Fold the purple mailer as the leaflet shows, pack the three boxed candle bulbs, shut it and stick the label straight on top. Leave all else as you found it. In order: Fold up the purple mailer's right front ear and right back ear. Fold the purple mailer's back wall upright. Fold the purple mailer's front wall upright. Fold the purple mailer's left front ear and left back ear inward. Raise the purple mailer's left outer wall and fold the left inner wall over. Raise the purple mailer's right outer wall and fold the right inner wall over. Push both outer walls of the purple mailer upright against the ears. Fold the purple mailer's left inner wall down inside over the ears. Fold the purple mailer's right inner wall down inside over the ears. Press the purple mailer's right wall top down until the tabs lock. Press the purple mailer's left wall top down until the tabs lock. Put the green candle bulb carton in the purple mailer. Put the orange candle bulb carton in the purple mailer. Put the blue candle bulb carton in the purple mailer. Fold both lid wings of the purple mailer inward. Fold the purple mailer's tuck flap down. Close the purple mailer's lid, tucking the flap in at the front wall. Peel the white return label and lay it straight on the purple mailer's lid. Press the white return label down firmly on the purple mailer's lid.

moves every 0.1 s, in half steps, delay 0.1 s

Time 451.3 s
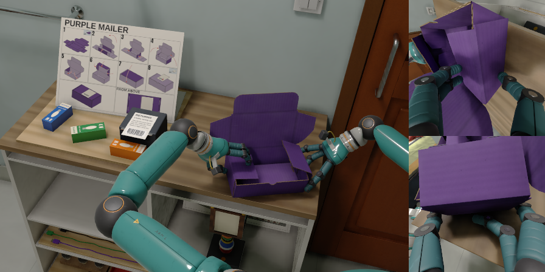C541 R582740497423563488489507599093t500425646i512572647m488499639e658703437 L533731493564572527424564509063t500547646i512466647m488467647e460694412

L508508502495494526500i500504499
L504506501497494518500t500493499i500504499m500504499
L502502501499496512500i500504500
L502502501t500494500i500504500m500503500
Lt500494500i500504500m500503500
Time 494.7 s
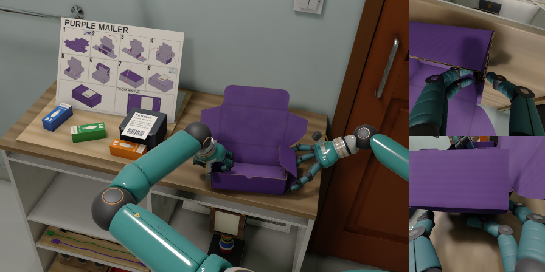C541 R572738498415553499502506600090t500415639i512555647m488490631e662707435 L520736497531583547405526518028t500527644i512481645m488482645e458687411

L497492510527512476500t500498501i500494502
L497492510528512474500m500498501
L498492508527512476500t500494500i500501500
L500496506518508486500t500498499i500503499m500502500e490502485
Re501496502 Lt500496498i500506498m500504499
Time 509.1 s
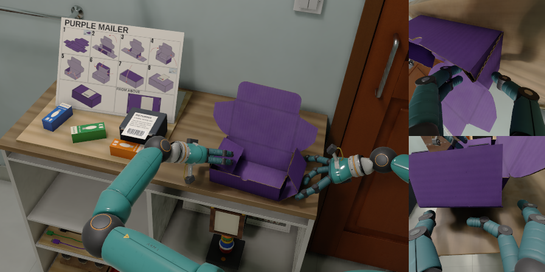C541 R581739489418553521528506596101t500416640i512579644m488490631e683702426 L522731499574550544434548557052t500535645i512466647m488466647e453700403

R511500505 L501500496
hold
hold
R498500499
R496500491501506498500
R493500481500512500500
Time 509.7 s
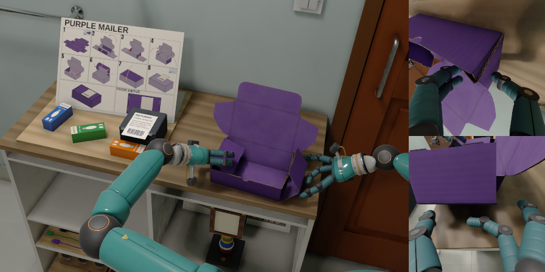C541 R583739490417553519526506596101t500416640i512579644m488490631e684704426 L522731498573550546432548556052t500535645i512466647m488466647e452699401

R492500477500514500500
R492500477500512500500
R491500479500512500500
R489500480500512500500e504460499
R482500491500508500500
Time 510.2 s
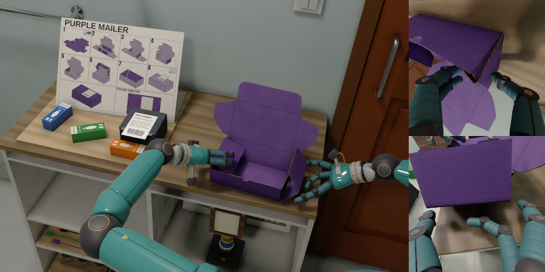C541 R581739485420553528537506593101t500416640i512579644m488490631e687697424 L522731498573550546432548556052t500535645i512466647m488466647e452699401

R472498505
R466502511
R467500514
R470500512 Li500500499
R472500511
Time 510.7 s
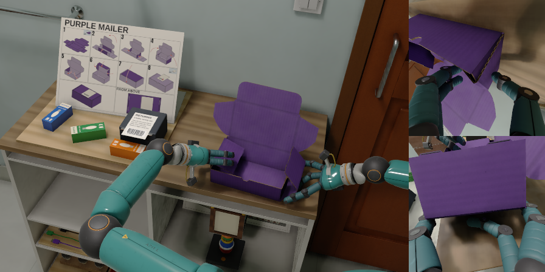C541 R573739485421553531540506592101t500416640i512579644m488490631e682694428 L522731498573550546432548556052t500535645i512466647m488466647e452699401

R477500508
R484500506
R491500504i500500501m500501501 Lt500499500i500500501
Ri500497502m500502502
Ri500494504m500504504
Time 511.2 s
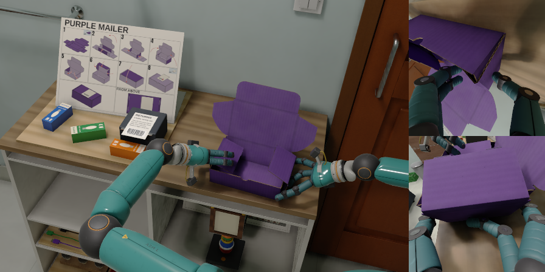C541 R568739487421553531540506592101t500416640i512580644m488489630e677694431 L522731498573550546432548556053t500536645i512466646m488466647e452699401

Lt500498500
Rm500505505
Ri500496502
Ri500498501m500503502
Ri500500499m500501499
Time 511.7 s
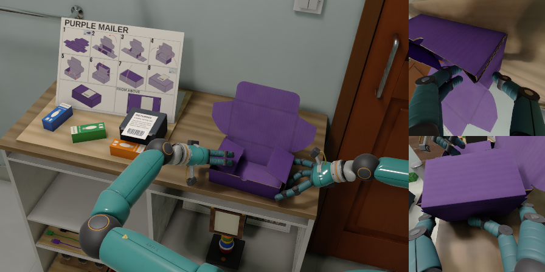C541 R568739487421553531540505591101t500416640i512578646m488492633e677694431 L522731498573550546432548556053t500536645i512466647m488466647e452699401

Ri500504497m500500497 Lt500497501
R498500501
R495500505i500501499m500497498 Lt500497500
R492500506m500496499
R493500504i500499501m500495500
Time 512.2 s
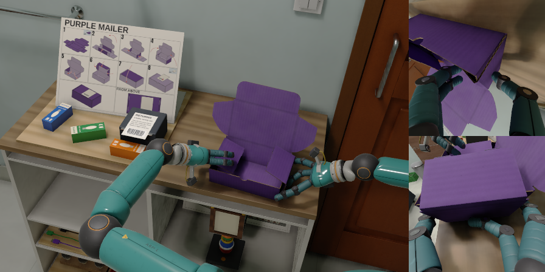C541 R568739488421553531540506592103t500415640i512581643m488492630e677695431 L522731498573550546432548556052t500536646i512466647m488466647e452699401

Rm500495501
Rm500497502 Lt500496499
Rm500501502
hold
hold
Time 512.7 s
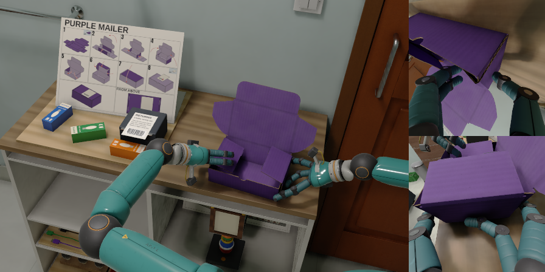C541 R567739488421553531539505592101t500414639i512580644m488486631e676695431 L521731498573550546432548556053t500536646i512466647m488466647e452699401

Ri500496501m500507500
Lt500495499
Ri500496501
Ri500494502m500507502
Ri500493502m500505503
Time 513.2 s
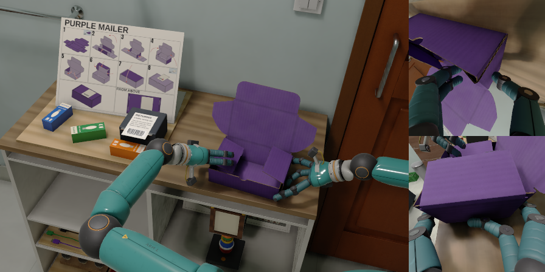C541 R567739488421553531539506592103t500414639i512578644m488492630e676695431 L521731498573550546432548556052t500535645i512466647m488466647e452699401

Rm500503504
Rm500498502
hold
hold
Ri500493502m500496499 Lt500496500
Rm500495499
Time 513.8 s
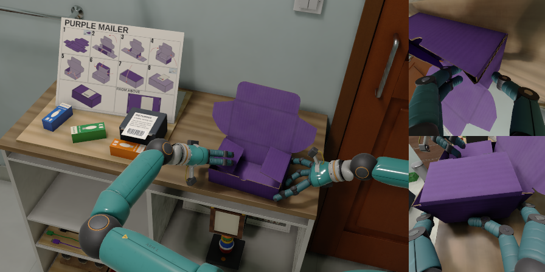C541 R567739488421553531540506592103t500413639i512575645m488492632e676695431 L521731498573550546432548555052t500535645i512466647m488466647e452699401

Rm500495499 Li500500499
hold
Rt500504502i500496501m500500499
Rm500504501
Rm500507502 L502500499501500498500
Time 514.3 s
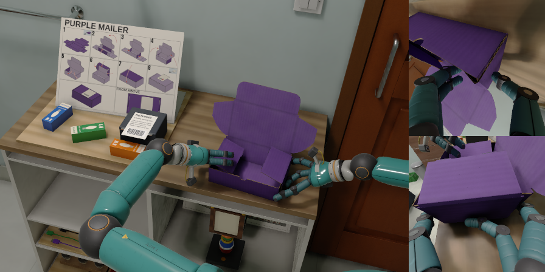C541 R567739488421553531540506592099t500413638i512572645m488487630e676695431 L521731498573550546432548555052t500535646i512466646m488466647e452699401

hold
hold
hold
hold
Rm500498502 L500500500
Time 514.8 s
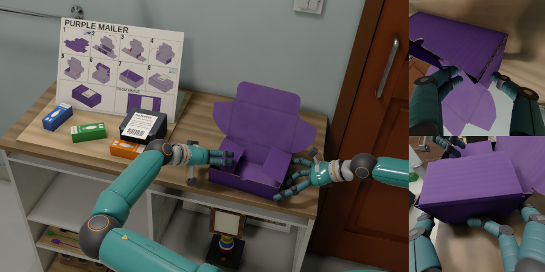C541 R567739488421553531540506592101t500414639i512573645m488491630e676695431 L521731498573550547432548555052t500535646i512466646m488466647e452699401

L498498501
Rm500497502
hold
hold
Ri500497501m500501500
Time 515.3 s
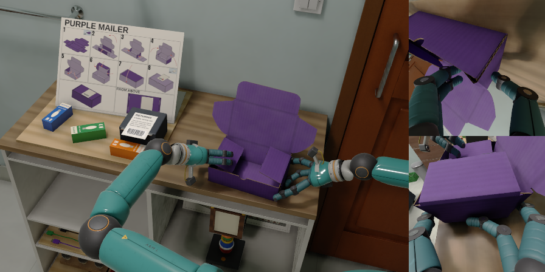C541 R567739488421553531540506592099t500414639i512572645m488489632e676695431 L521730499573550546432548555051t500534646i512466646m488466647e452699401

Ri500489502m500503499
Rm500505499
Rm500507499 Lt500498499
Rt500504502i500494501m500507500
Ri500496501m500505501
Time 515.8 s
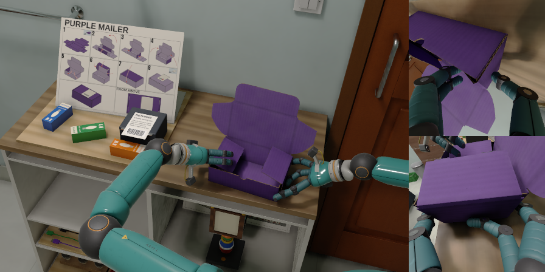C541 R567739488421553531540506592098t500414639i512568646m488491630e676695431 L521730499573550546432548556051t500534646i512466646m488466647e452699401

Rm500499501
Lt500498500
hold
Rm500495501
Rm500493501
